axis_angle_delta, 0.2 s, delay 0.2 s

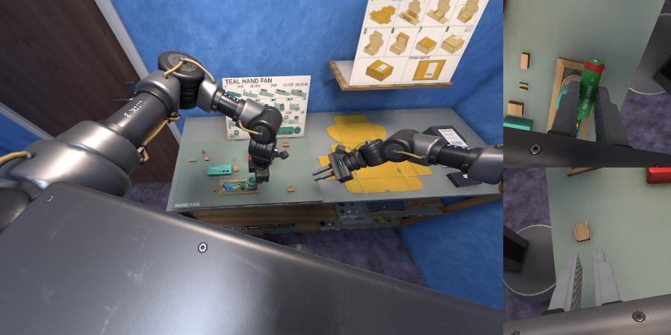R 497 -149 119, -22 67 -71, 95 32 0, 13. L 431 70 109, 0 0 -100, -95 -32 0, 17. Base. Head 15 59. Camera 116 18 722, 50 14 -86, 27 -96 0

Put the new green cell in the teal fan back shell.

right position: 0.0 0.0 0.0
left position: -1.9 10.2 -0.9; rotation: 0.14 0.07 -0.99 0.5; gripper: 0.8
base: 0.0 0.0 0.0
